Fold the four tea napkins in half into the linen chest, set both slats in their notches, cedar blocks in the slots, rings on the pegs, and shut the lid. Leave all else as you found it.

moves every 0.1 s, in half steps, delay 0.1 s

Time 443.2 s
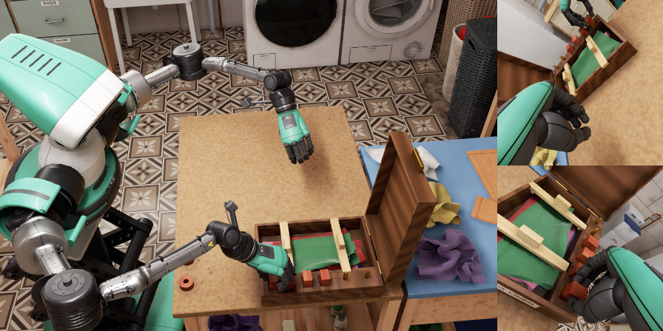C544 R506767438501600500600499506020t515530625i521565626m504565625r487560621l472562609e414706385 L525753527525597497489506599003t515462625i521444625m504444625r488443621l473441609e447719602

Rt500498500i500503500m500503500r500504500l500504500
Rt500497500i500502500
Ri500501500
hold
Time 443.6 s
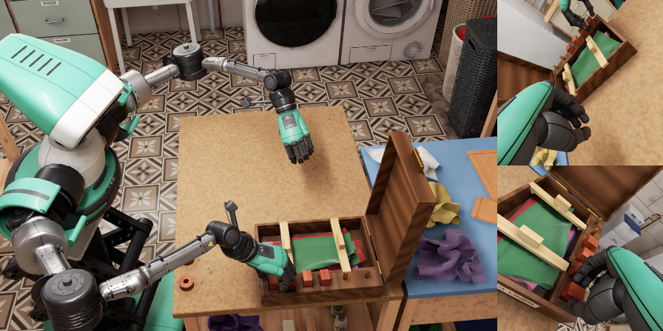C544 R506767438501600500600499506026t514527625i521568626m504568625r487564621l472566609e414706385 L525753527525597497489506599003t515462625i521444625m504444625r488443621l473441609e447719602

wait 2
R498498500
R498496500
R498494500r500501500l500501500
R498494500m500499500r500503500l500504500
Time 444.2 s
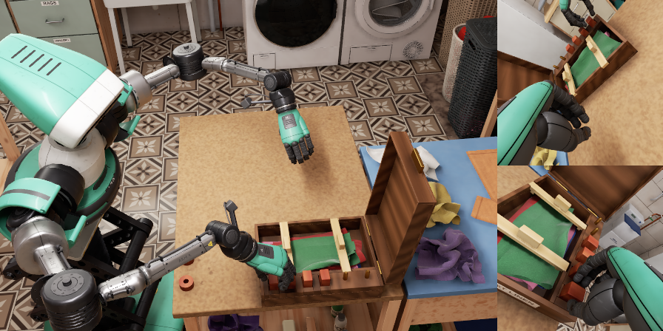C544 R506767438501600500600499506027t514527625i521568626m504569625r487564621l472566609e414706385 L525753527525597497489506599003t515462625i521444625m504444625r488443621l473441609e447719602

Ri500499500r500503500
hold
hold
R500480500t501500500
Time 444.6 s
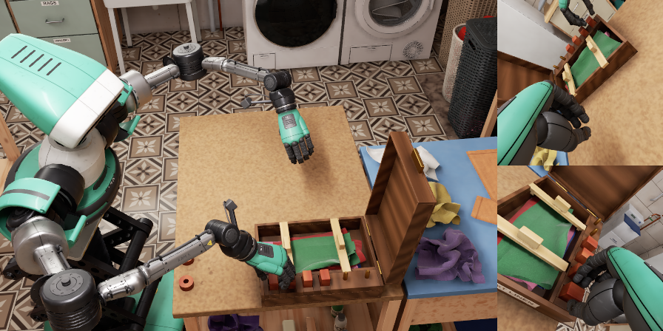C544 R506766438501600500600499506026t514527625i521567626m504568625r487567621l472570609e413706385 L525753527525597497489506599003t515462625i521444625m504444625r488443621l473441609e447719602

R498462500
R487458498500494502500e487484496 Le500502500
R477468494500488502500e475488488
R465480488502480502500
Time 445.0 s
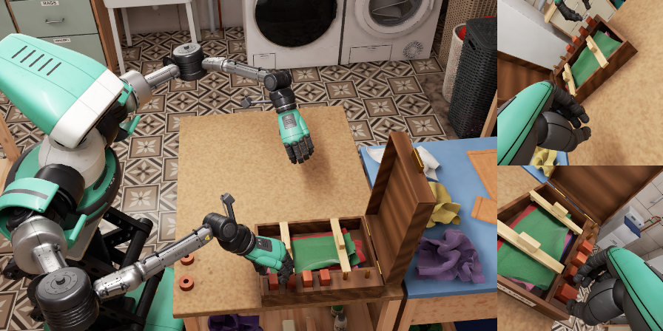C544 R504759437500600500600500509026t515527625i521567626m504568625r487567621l472570609e412704384 L525753527525597496489506599003t515462625i521444625m504444625r488443621l473441609e447719602

R457490486504474501500
R450494485504470501500
R446494483502470502500
R444494482504468501500
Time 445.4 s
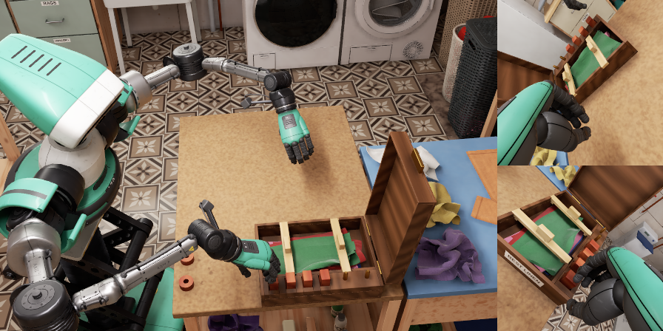C544 R494757434500600502595500530026t515527625i521567626m504568625r487567621l472570609e400707378 L525753527525597496489506599003t515462625i521444625m504444625r488443621l473441609e447720602

R442494482505466503500
R438500481505464503500
R433506480503464506500
R433510478503464506500
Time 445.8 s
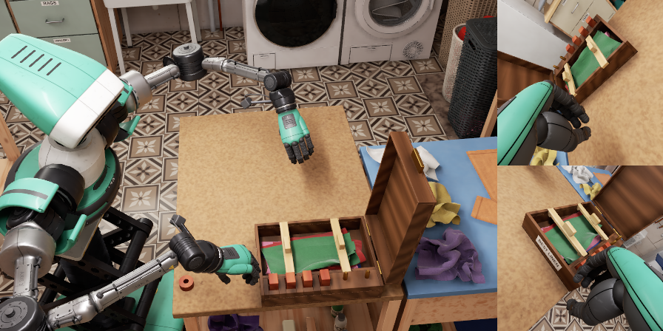C544 R480757430497600505585500553026t515527625i521567626m504568625r487567621l472570609e389712373 L525753527525597496489506599003t515462625i521444625m504444625r488443621l473441609e447720602

R433510480505462505500
R431510480505462507500
R431510480503462508500
R433510480503464508500
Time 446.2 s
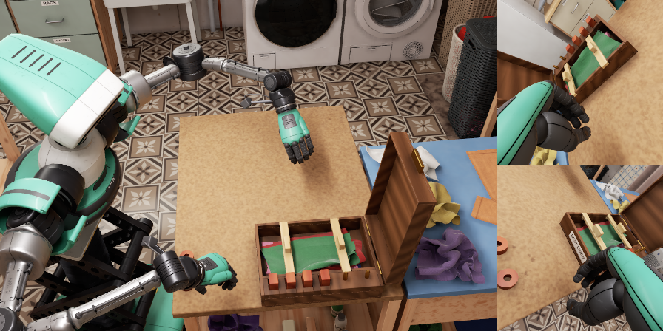C544 R466759426492600506567500574026t515527625i521567626m504568625r487567621l472570609e378717371 L525753527525597496489506599003t515462625i521444625m504444625r488443621l473441609e447720602

R433512480503464508500
R433512480503464506500
R434512482503466506500
R428514487503470506500
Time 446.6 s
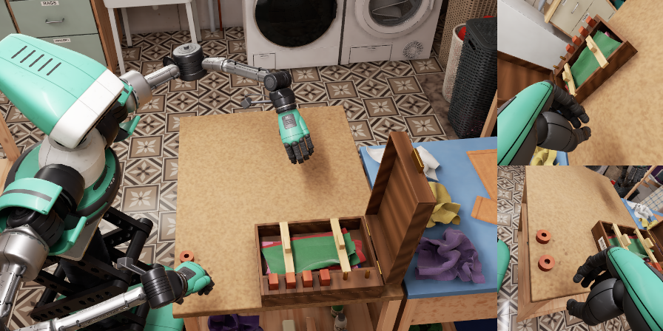C544 R452761422488599506546500589026t515527625i521567626m504568625r487567621l472570609e370720371 L525753527525597496489506599003t515462625i521444625m504444625r488443621l473441609e447720602

R423516490501474508500
R423518492501478508500
R428518493501478506500e455520510
R432516494501480506500e457522510
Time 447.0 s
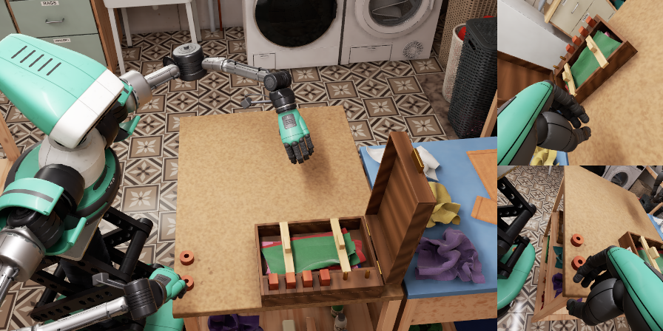C544 R436765420484599505530500595026t515527625i521567626m504568625r487567621l472570609e360723372 L525753527525597496489506599003t515462625i521444625m504444625r488443621l473441609e447720602

R438514493499482506500e461522511
R446512494499484504500e467516510
R455510496501486504500e471508507
R473506497
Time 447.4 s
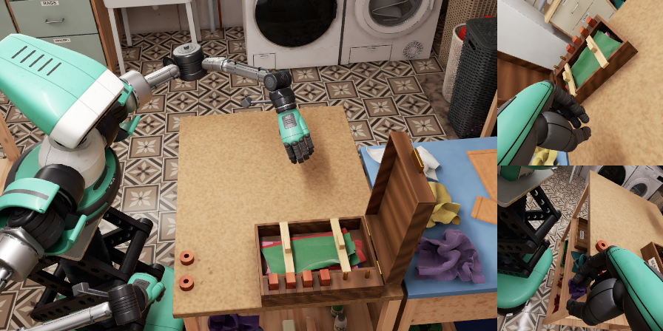C544 R424767419481598504518500598026t515527625i521567626m504568625r487567621l472570609e352727374 L524753527525597497489506599003t515462625i521444625m504444625r488443621l473441609e447720602

hold
R500500500
hold
hold
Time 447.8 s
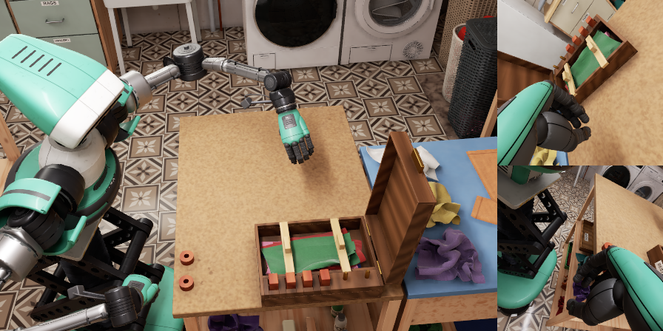C544 R423768419480598504517500598026t515527625i521567626m504568625r487567621l472570609e351727375 L525753527525597497489506599003t515462625i521444625m504444625r488443621l473441609e447720602

L500500498 B500500501
L501500492500502500500 B500500503
L502500487 B500500505
L503498483500504500500 B500500508
L502498479500504500500 B500500510
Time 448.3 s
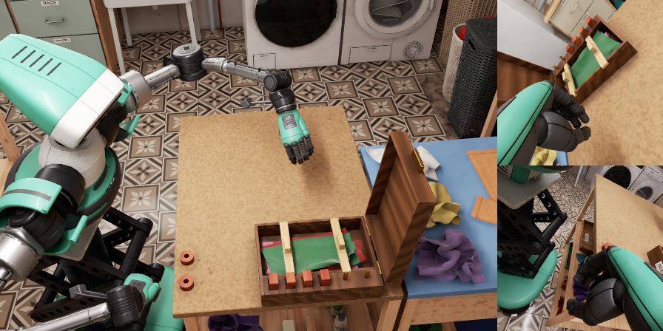C544 R424768420480598503516500599026t515527625i521567626m504568625r487567621l472570609e352727375 L525753527525597497489506599003t515462625i521444625m504444625r488443621l473441609e447720602

L504500475500504500500 B500500512
L504500469500506500500 B500500514
L506500466500506500500 B500500516
L505498462500506500500 B500500517
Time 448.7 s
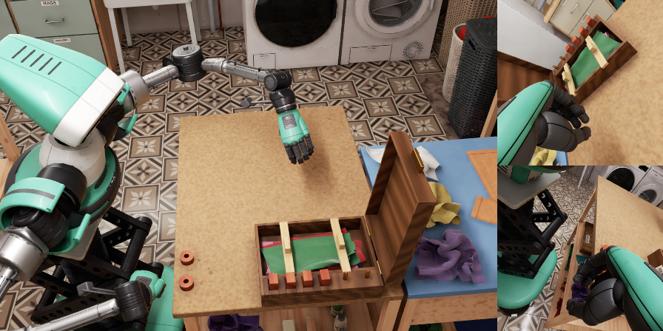C544 R427768422480598502512500599026t515527625i521567626m504568625r487567621l472570609e358727374 L525753527524597497489506599003t515462625i521444625m504444625r488443621l473441609e447720601

L505498458500508498500 B500500519
L506498456500508498500 B500500520
L506500454500508500500 B500500521
L507500450500510500500e523494467 B500500522
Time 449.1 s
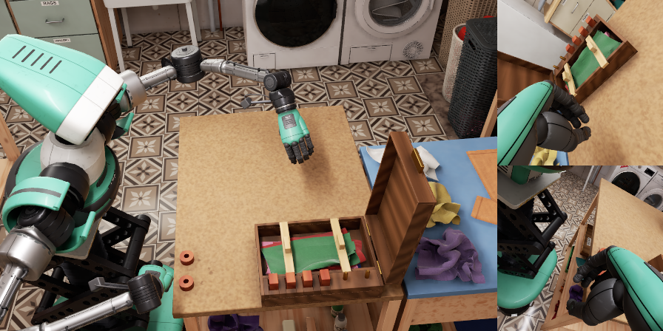C544 R431768426480598501507500600026t515527625i521567626m504568625r487567621l472570609e364727374 L525753527525597497489506599003t515462625i521444625m504444625r488443621l473441609e446720600

L507500448500510500500e524492465 B500500524
L507498448500510500500 B500500524
L507500448500510500500 B500500524
L506500446498508498500 B500500525
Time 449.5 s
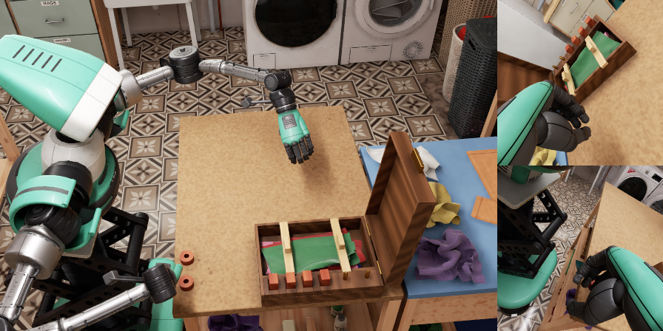C544 R436768430480598500500500600026t515527625i521567626m504568625r487567621l472570609e373727374 L524753527524597497490506599003t515462625i521444625m504444625r488443621l473441609e445719598

L506500446500508498500 B500500525
L507500448500510500500 B500500524
L507498448500510500500 B500500524
L507498450500508500500e520494464 B500500523
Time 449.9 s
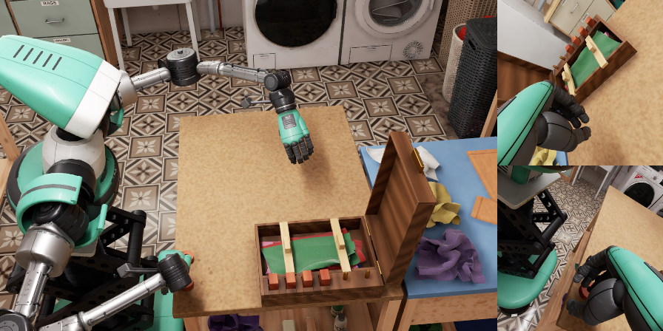C544 R441768435480598498493500600026t515527625i521567626m504568625r487567621l472570609e382727375 L524753527524597496489506599003t515462625i521444625m504444625r488443621l473441609e443720596

L507498452500508500500e518492464 B500500522
L506498454500508500500 B500500521
L504500457500508500500 B500500521
L505500460500508498500 B500500519
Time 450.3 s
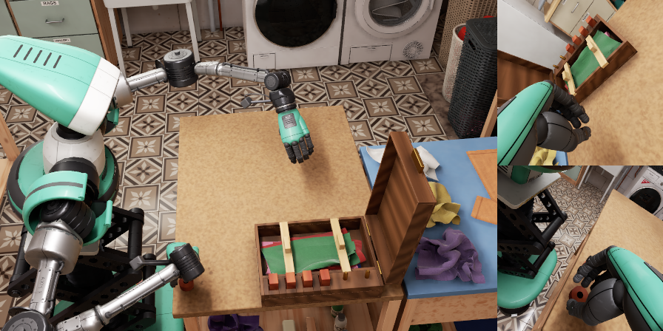C544 R446768441480598497486500599026t515527625i521567626m504568625r487567621l472570609e392727376 L524753527524597497489506599003t515462625i521444625m504444625r488443621l473441609e441719592

L506500464500508498500 B500500517
L504500467500506500500 B500500515
L503498471500504500500 B500500513
L504498475500504500500 B500500511
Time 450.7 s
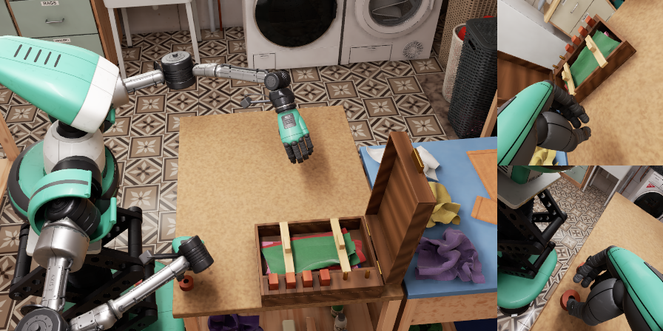C544 R449768444480598496482500598026t515527625i521567626m504568625r487567621l472570609e397727377 L524753527525597497489506599003t515462625i521444625m504444625r488443621l473441609e440719591

L503498481500504500500 B500500510
L501500486 B500500508
L500500490500502500500 B500500505
L501500494
